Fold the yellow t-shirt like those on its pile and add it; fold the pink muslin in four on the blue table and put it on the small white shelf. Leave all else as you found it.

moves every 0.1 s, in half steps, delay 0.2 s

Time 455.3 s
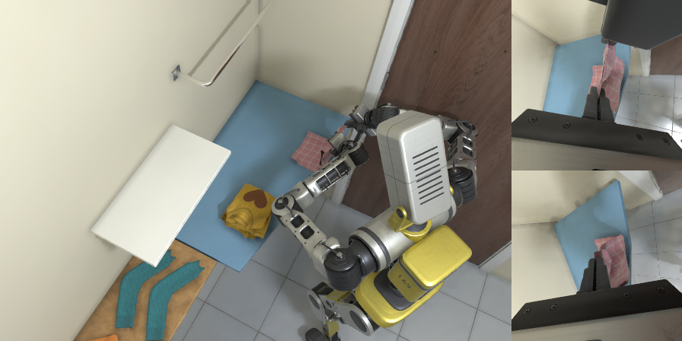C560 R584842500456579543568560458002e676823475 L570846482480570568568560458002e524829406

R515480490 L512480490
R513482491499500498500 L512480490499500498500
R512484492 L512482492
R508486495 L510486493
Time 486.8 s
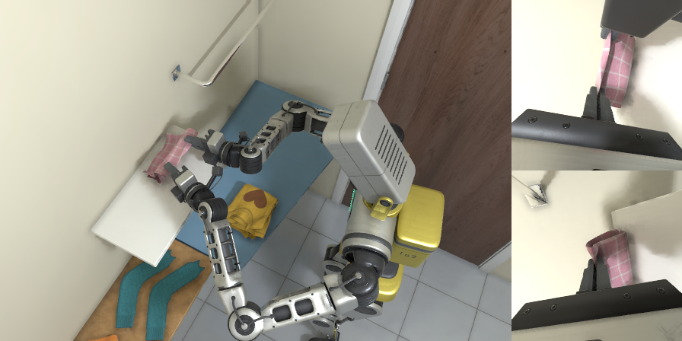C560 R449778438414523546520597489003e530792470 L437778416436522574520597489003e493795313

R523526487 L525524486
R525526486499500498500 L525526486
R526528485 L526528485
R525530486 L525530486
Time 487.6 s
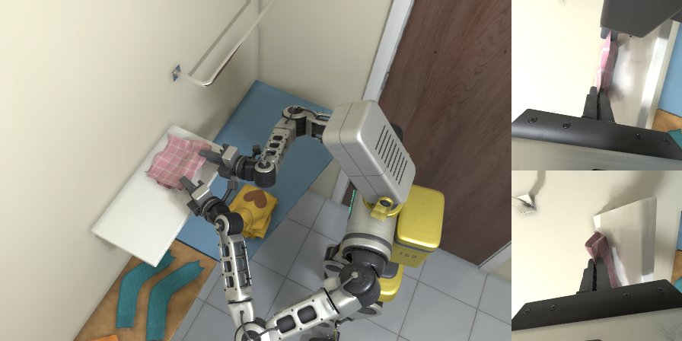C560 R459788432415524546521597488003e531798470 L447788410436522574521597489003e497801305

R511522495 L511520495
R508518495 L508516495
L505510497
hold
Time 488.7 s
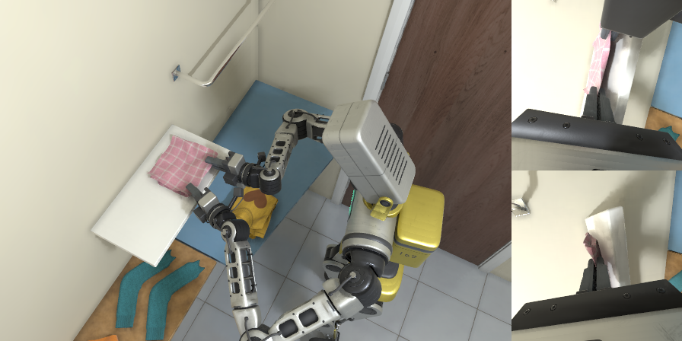C560 R462794431415524546521597488006e532802470 L450794409436522574521597489003e500805301

R508492495
R519498490
R530502483
R534502482e496496493
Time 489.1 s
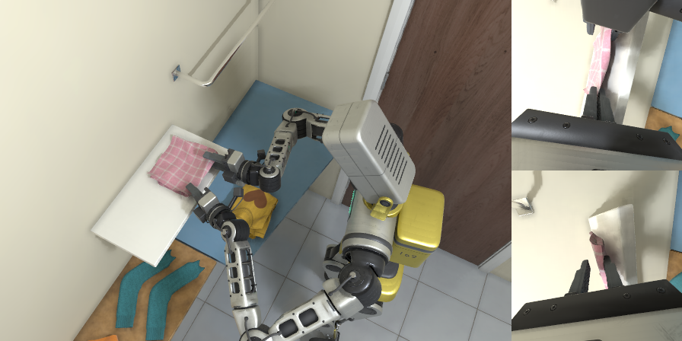C560 R462791431415524546521597488026e531801470 L450794409436522574521597489003e500805301

R531500485 Le498492497
R524498482e496508486
R521494470501494502500e508578447
R521494484501498502504e529636414 L500500500499500498514
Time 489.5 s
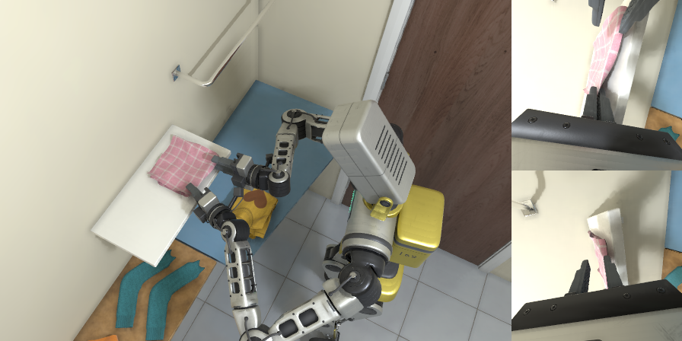C560 R469791427415524546521597488026e531801469 L450794409436522574521597489003e500805301

R519494507e532606431 L497498499495500496509
R515486512502502503505e518546469 L497492502490500492517
R512476504504496507500e508518487 L497488502488500489500
R512474500504494507505e508518487 L498490501483500485505
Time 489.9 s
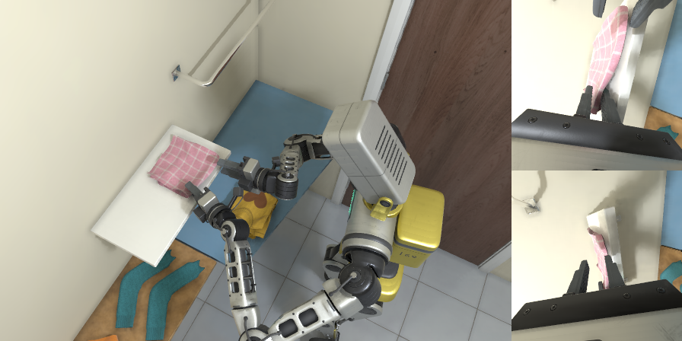C560 R473790424414524545521597488030e535820456 L450794409436524573522597487015e499803301

R513472501504494507500e507518486 L504492495482500483500
R513472501503494508500e508516487 L511496488479500483500
R512474500503494508500e507512488 L516500480483500485500
R512478500504496507500e504508492 L520498475488500489505
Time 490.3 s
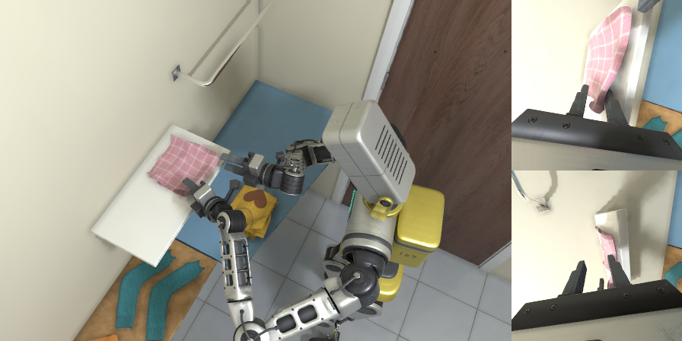C560 R476785425411519542517598492040e536824453 L450792409440539570532592477030e496796304

R507488500e502506496 L525496469494500494500
L528488470497500499505
L522484476499502503500
L515476483501502504500
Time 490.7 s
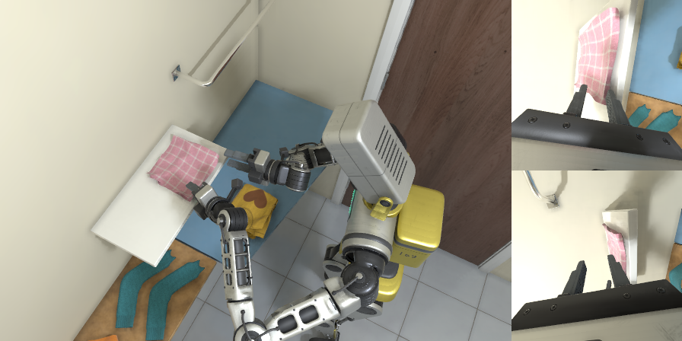C560 R478780425409514540513599495040e537825451 L453791404443550566539586468035e496791302

L513472484502504506500
R500500500 L515468483500504507500
L517466482500504507500
L517466482500504507500
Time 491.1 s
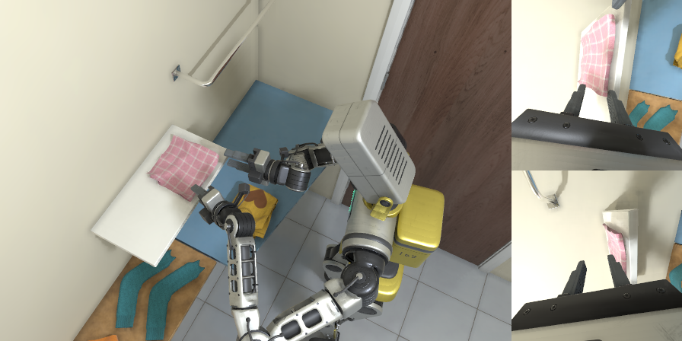C560 R478780425409514540513599495040e537825451 L458787399443548566536588468040e499789297

L515472483500504507500
L513474487500502507500
L507484493
hold
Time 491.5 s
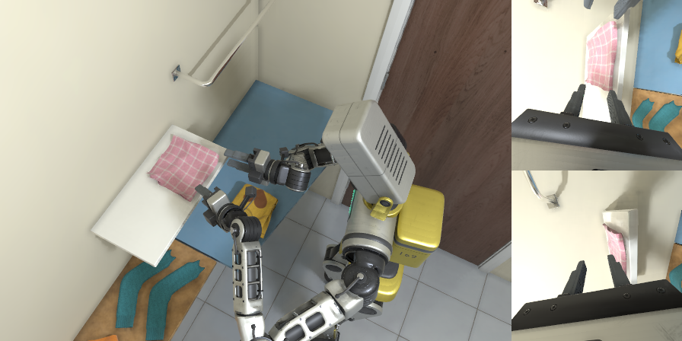C560 R478780425409514540513599495040e537825451 L462780395442545568530589467040e501787293

hold
hold
B499500500
B490500500
B475500500
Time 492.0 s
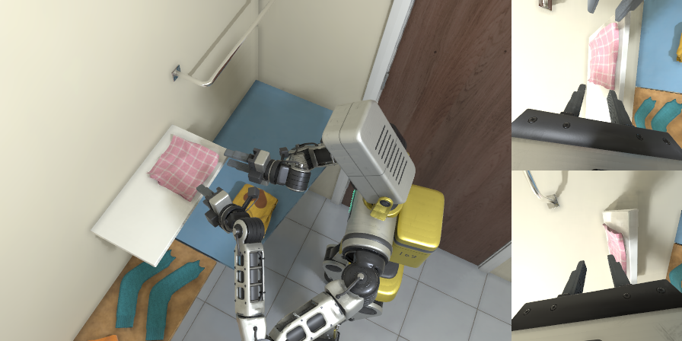C560 R478780425409514540513599495040e537825451 L463778394442544568528590466040e501786292

B460500500
B453500500
B457500500
B469500500
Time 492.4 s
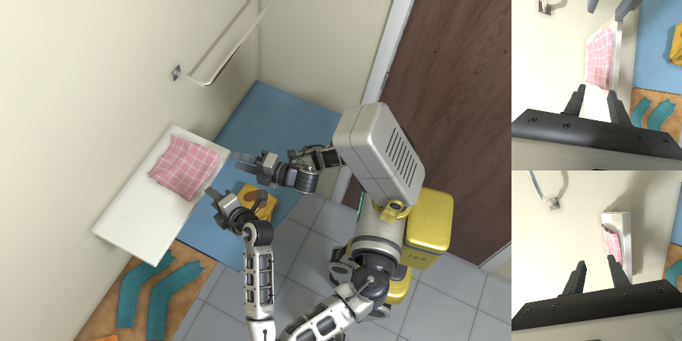C560 R486780422409514540513599495040e546825448 L471778392442544568529590466040e510786290

B486500500
hold
hold
hold
